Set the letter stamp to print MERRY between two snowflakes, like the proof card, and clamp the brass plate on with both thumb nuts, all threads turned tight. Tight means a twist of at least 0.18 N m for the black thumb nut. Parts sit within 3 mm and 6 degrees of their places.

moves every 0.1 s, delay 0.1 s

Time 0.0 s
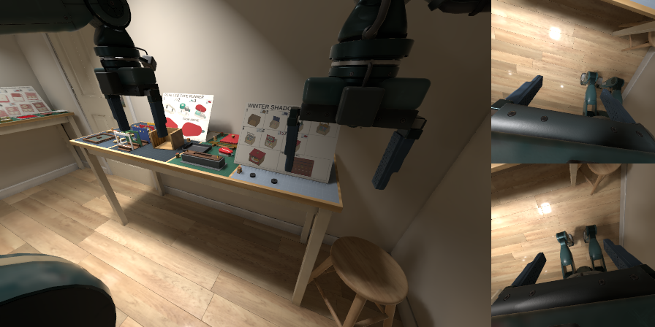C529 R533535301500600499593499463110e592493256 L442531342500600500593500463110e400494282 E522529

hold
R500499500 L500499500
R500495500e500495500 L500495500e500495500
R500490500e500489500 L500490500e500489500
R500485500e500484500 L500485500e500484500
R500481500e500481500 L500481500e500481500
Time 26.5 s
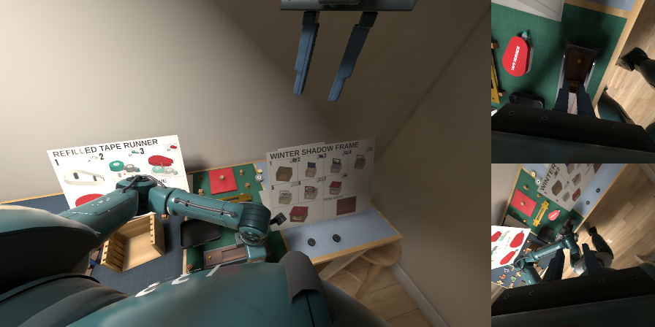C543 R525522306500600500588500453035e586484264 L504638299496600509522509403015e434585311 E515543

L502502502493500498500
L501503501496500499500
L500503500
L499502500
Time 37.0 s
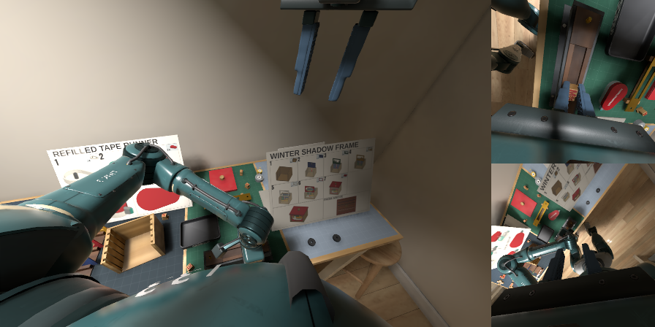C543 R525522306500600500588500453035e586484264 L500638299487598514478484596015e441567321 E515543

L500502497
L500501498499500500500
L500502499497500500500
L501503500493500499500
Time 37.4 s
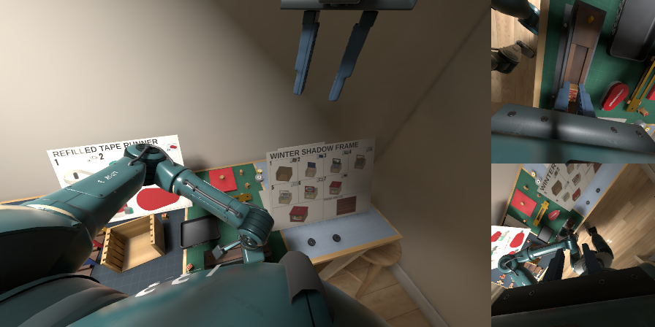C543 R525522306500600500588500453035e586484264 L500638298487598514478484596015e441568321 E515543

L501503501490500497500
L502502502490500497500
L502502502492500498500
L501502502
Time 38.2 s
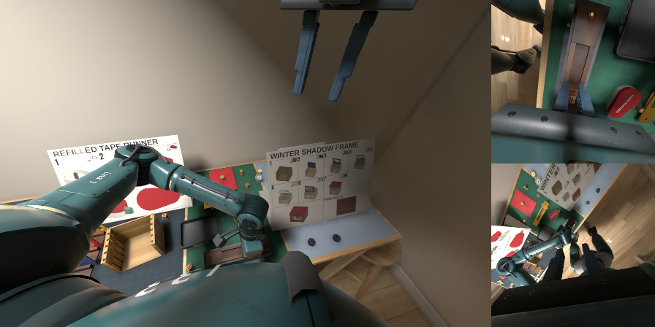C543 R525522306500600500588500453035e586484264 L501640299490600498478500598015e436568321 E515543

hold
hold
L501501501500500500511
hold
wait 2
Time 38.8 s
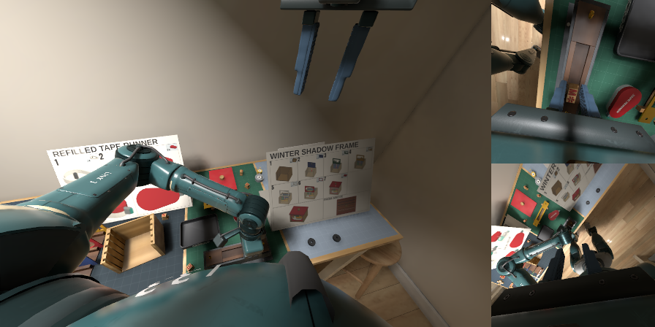C543 R525522306500600500588500453035e586484264 L501640299490600498478500598026e437568321 E515543

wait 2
L499488500500496499500
L498476500500490499504
L492469499500478499500
L484469497499467500506
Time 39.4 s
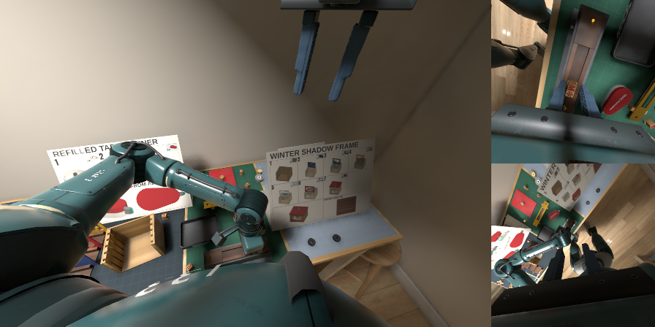C543 R525522306500600500588500453035e586484264 L501635299492600498472500596027e435566321 E515543

L476473495499461500500e468489495
L470480494499460500500
L466489494498460501500
L464496494497460502500
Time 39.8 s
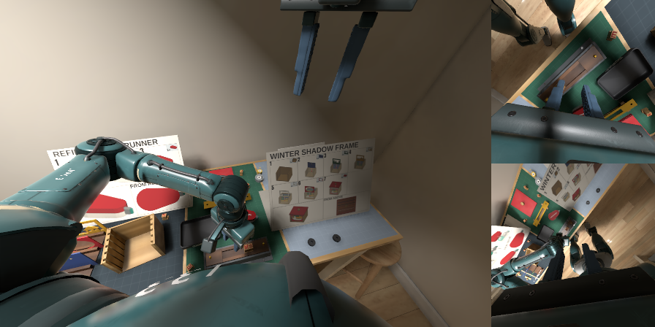C543 R525522306500600500588500453035e586484264 L491624297495600493427501568033e422562319 E515543

L463501494497460502500
L463505494497460503500
L464509494497460504500
L465512495497460504500
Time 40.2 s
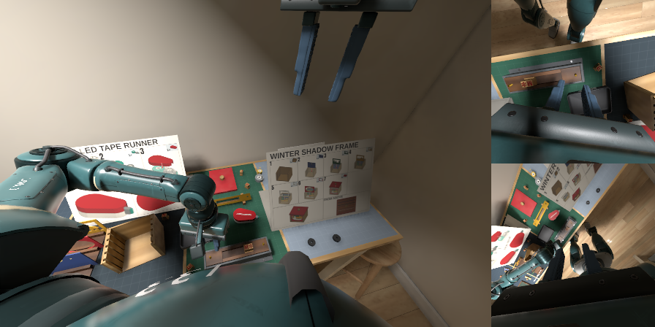C543 R525522306500600500588500453035e586484264 L476624295498599487401501516033e403561309 E515543

L466515494497460504500
L468518493496461504500
L474522494496464505500
L481523495496468505500
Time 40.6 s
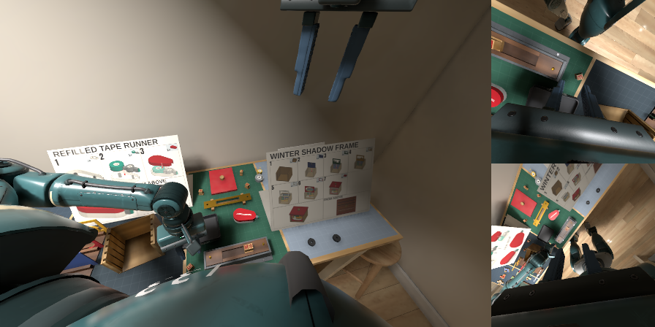C543 R525522306500600500588500453035e586484264 L460631292503598481412493453033e388558296 E515543

L489520497497476504500
L495514499498484502500
L499507500499492501500
hold
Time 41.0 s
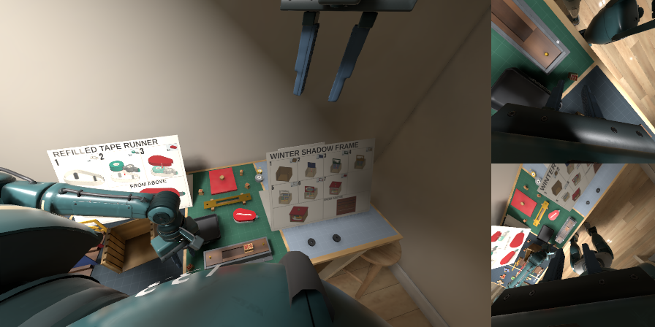C543 R525522306500600500588500453035e586484264 L456639291504598478432487428033e385558291 E515543

L500500500500500500500
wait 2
L501504499
L501509498500501500500
L501513497
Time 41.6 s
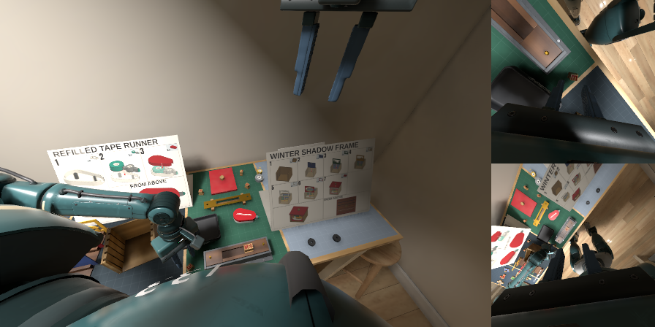C543 R525522306500600500588500453035e586484264 L456640291504598478432487427033e385559291 E515543

L501515496500501500500
L500515496500501500500
L500513496e505504504
L501510497
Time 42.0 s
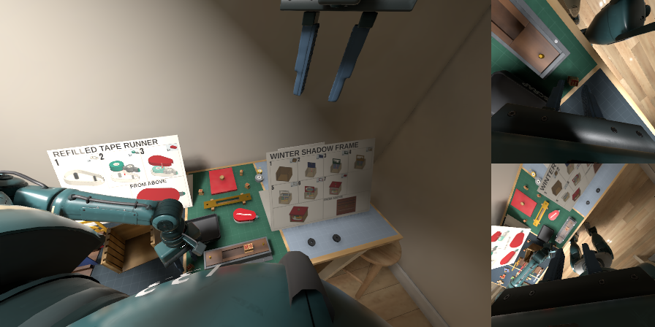C543 R525522306500600500588500453035e586484264 L457645289504598478432487428033e386562292 E515543

L501507499
hold
hold
L500500500500500500475
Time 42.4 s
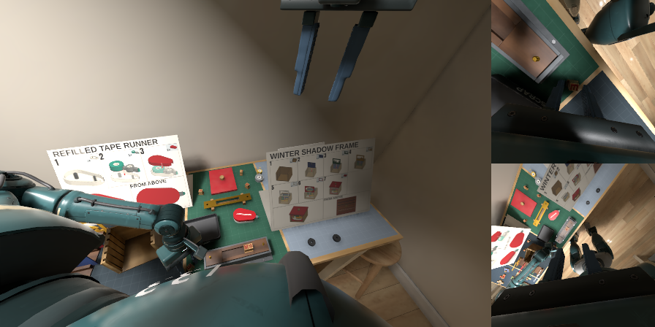C543 R525522306500600500588500453035e586484264 L457649288504598478431487428033e387563293 E515543

hold
hold
hold
hold
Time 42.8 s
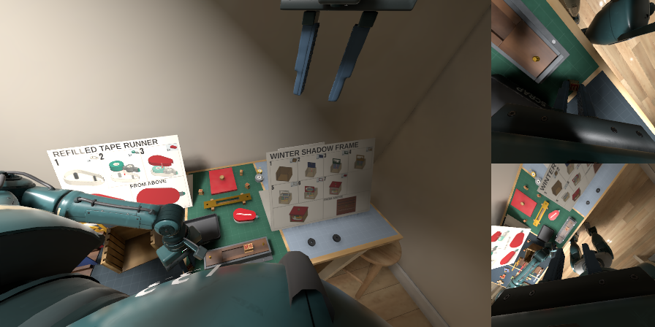C543 R525522306500600500588500453035e586484264 L457648288504598478431487428015e387563293 E515543

hold
hold
hold
L500486500
L501471502501498500500
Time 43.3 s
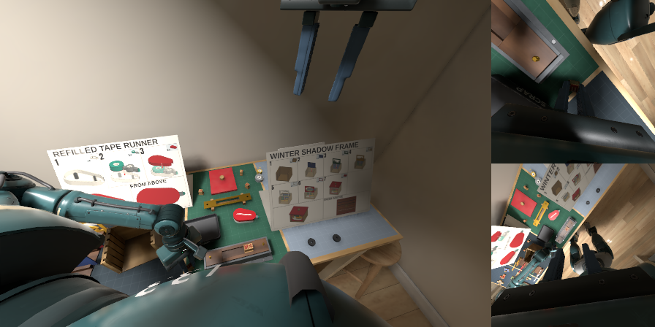C543 R525522306500600500588500453035e586484264 L457649288504598478431487428015e387563293 E515543

L510460508504489501500
L521458515507479501500
L535464521510472501500
L546473522511468500500
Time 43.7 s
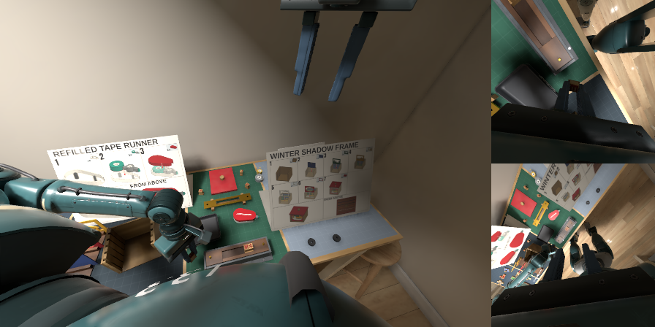C543 R525522306500600500588500453035e586484264 L463632293507599487448492415015e386558293 E515543

L554484516511466498500
L556494508511467496500
L554501501510469495500e552534525
L547505498508472494500
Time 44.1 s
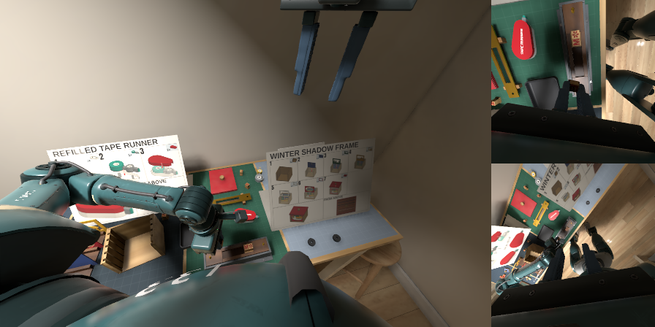C543 R525522306500600500588500453035e586484264 L485626298511599507492508401015e402568305 E515543

L532511497506479495500
L517513498504485496500
L506509499502492497500
hold
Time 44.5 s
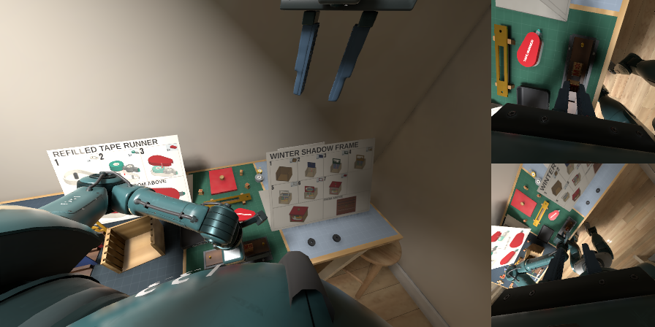C543 R525522306500600500588500453035e586484264 L496630298513597518520515403015e417580308 E515543

hold
L500500500
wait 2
L500507500500500502500
L501514501500501503500
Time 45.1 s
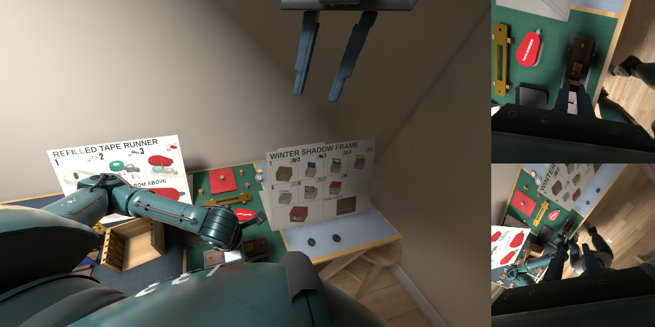C543 R525522306500600500588500453035e586484264 L497631297514597519522516404015e417580308 E515543

L501515501
L500511500
L500508499
L500505500
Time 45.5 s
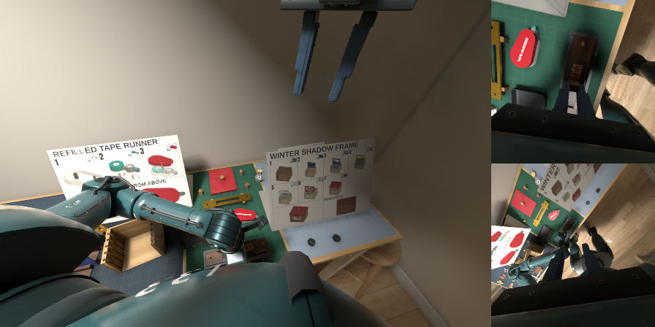C543 R525522306500600500588500453035e586484264 L497636298512597519521516404015e418582307 E515543

L500503500
L500502500
L500502499
L501501498
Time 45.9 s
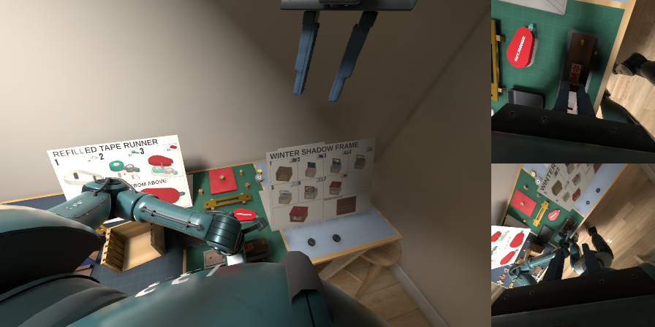C543 R525522306500600500588500453035e586484264 L497638297512597519521516404015e418583307 E515543

L501502498499500500500
L501503499497500499500
L501504500493500498500
L501504501490500498500
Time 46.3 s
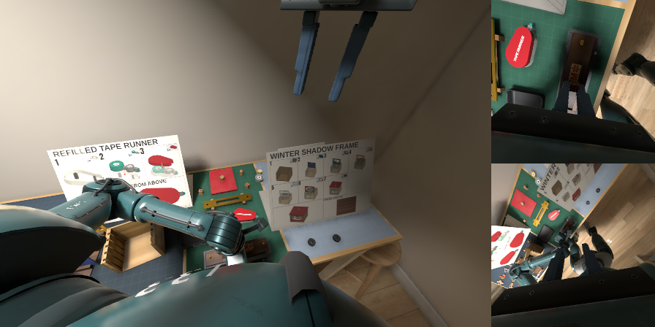C543 R525522306500600500588500453035e586484264 L497638297512598518521515403015e418583307 E515543

L502505501490500498500
L503505501492500498500
L501503500495500499500
L500502500
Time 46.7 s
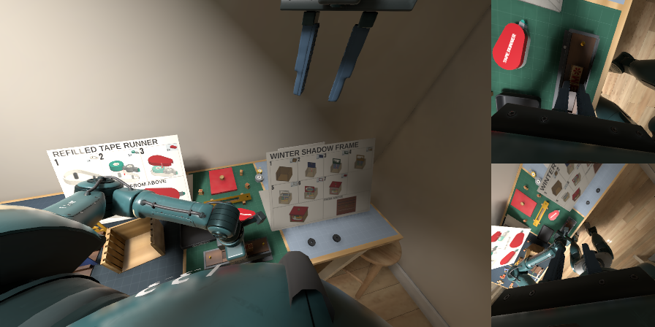C543 R525522306500600500588500453035e586484264 L498639298515599506521503402015e415581306 E515543

hold
L500501499
hold
hold
hold
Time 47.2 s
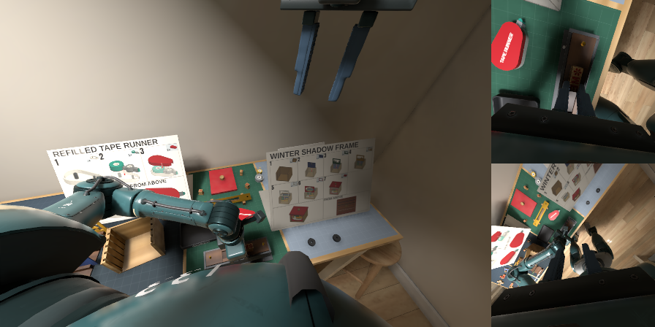C543 R525522306500600500588500453035e586484264 L498640298515599503521500402015e415581306 E515543

L500501500500500500511
hold
hold
hold
L500500500
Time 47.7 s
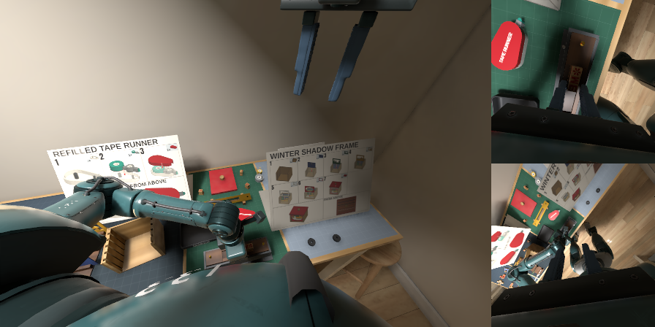C543 R525522306500600500588500453035e586484264 L498640298515599503522500402026e415581306 E515543

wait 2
L499485503
L498469509500501500504
L495459524501505500500
L492457538501510501505
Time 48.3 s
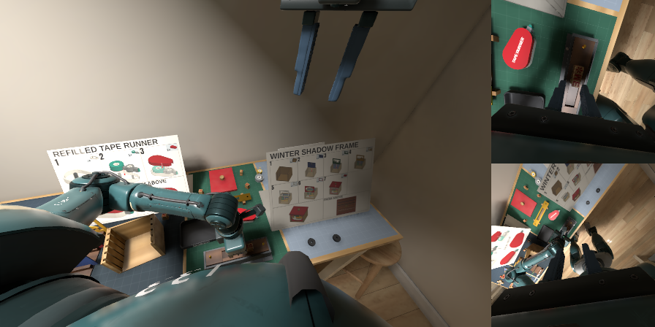C543 R525522306500600500588500453035e586484264 L497632301515599503520500402030e415579308 E515543

L492459548502517501500
L494462552503523501500e494466512
L496468555504525501500
L500474558504525501500
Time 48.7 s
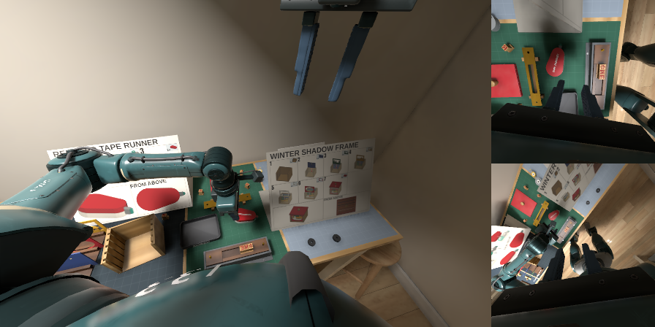C543 R525522306500600500588500453035e586484264 L494615321515599503493504400033e411566313 E515543

L505484561504526501500
L510492563505526501500
L515501562505526501500
L518508561505525501500
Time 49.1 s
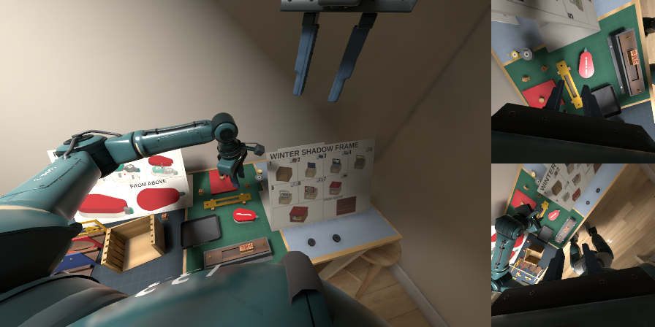C543 R525522306500600500588500453035e586484264 L497609347515599503457509410033e417559318 E515543

L521515559505525501500
L524519556505525501500
L527523547505524501500
L528524536504521501500
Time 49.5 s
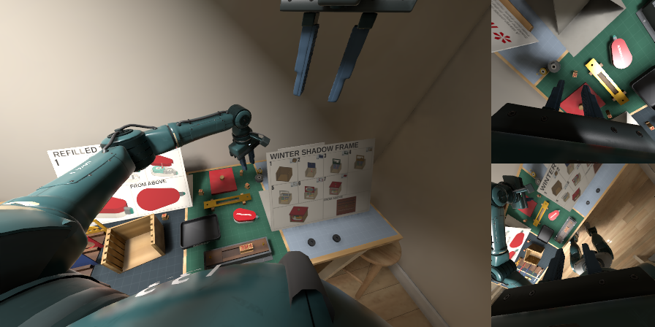C543 R525522306500600500588500453035e586484264 L506615371515599503428513432033e435559323 E515543

L524522519504516501500
L518518506503511501500
L510512500502506501500
hold
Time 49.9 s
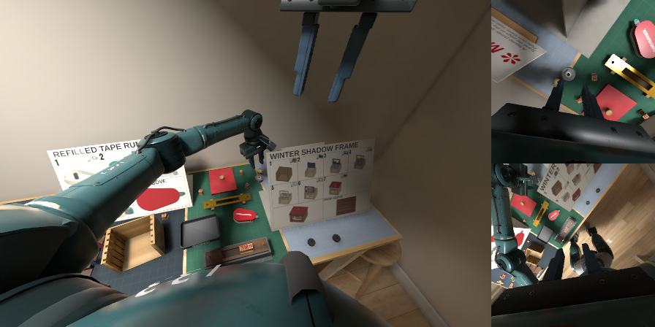C543 R525522306500600500588500453035e586484264 L515623378515599503415514449033e454561324 E515543

L501501500501500500500
hold
hold
hold
L494503497503511501500
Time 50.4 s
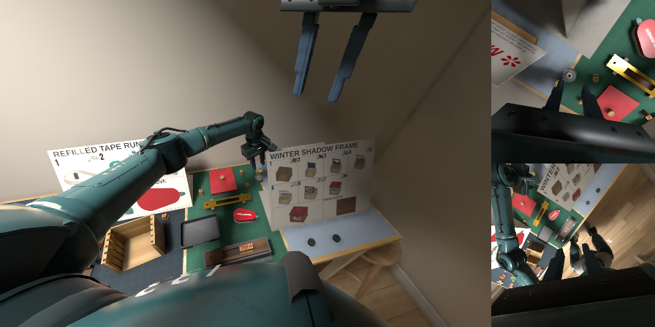C543 R525522306500600500588500453035e586484264 L516623378514599504415514449033e455561323 E515543

L489507494505523501500e480501501
L484511491507533502500
L482514489509540504500
L481517488509543505500
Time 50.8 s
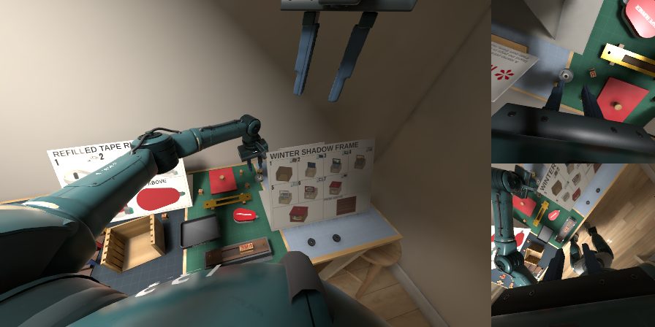C543 R525522306500600500588500453035e586484264 L513625376514599505406515470033e448562324 E515543

L483519490509543505500
L487520493508540505500
L492520495507536505500
L496516498505528504500
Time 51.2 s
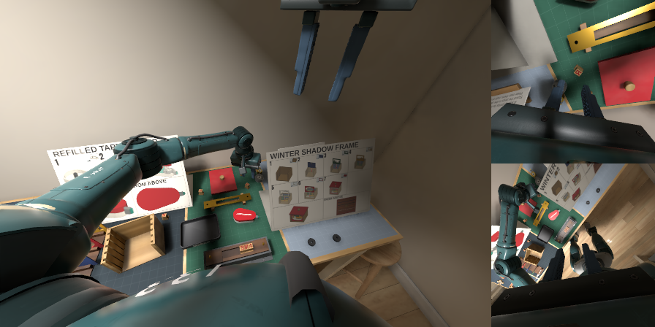C543 R525522306500600500588500453035e586484264 L505632372512599511406508532033e439565322 E515543

L499512499504519502500
L499507500502509501500
hold
L500499501500500500500
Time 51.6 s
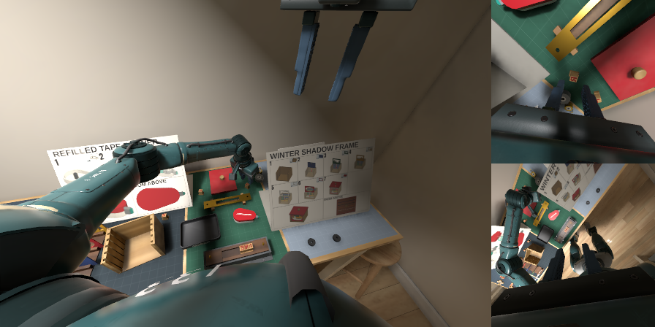C543 R525522306500600500588500453035e586484264 L504639371512598514423500564033e438566321 E515543

L501499500
hold
hold
hold
L501504500
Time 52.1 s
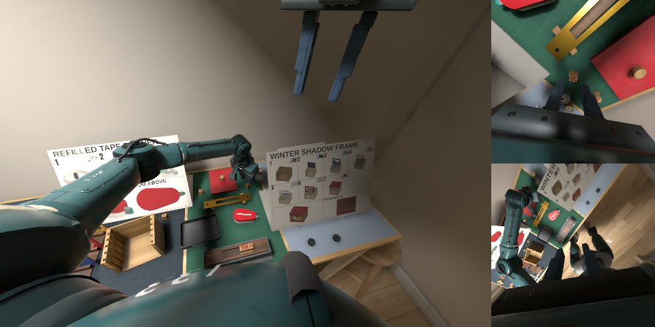C543 R525522306500600500588500453035e586484264 L504639371512598514423500564033e438566321 E515543

L501509501500501500500
L502513501e507502500
L502515501
L502515502
